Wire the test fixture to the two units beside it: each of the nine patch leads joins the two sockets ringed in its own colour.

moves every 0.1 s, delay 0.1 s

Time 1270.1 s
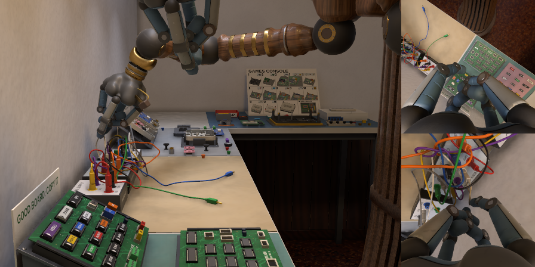C511 R430562575450587506414450511000t500521647i522500681m500476604r494500672e506505666 L494509451521593531597485479000t500480648i520500679m500524607r480500679e576452389

Rt500505492i505500500r490500504
Rt500505493i501500498r490500504 Lt500494494
Rt500505492r490500503 Lt500494495
Rr491500503
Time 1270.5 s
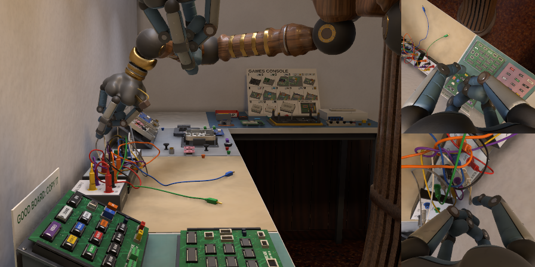C511 R430562575450587506414450511000t500521646i527500681m500476605r484500676e506505666 L494509451521593531597485479000t500480649i520500679m500524607r480500679e576452389

Lt500494494
Rt500505494 Lt500494493
Rt500505495 Lt500494491
Rt500505495
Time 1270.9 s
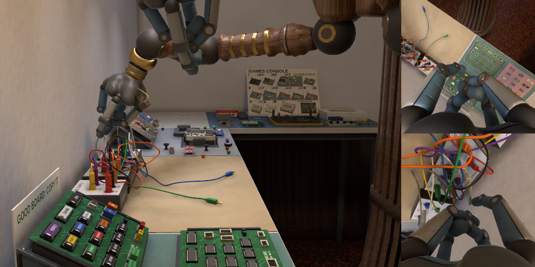C511 R430562575450587506414450511000t500521647i525500679m500475604r476500679e506505666 L494509451521593531597485479000t500480648i520500679m500524607r480500679e576452389

Rt500505495i495500500r504500500
Rt500505495 Lt500494493
Rt500505496
Lt500494494
Lt500494495
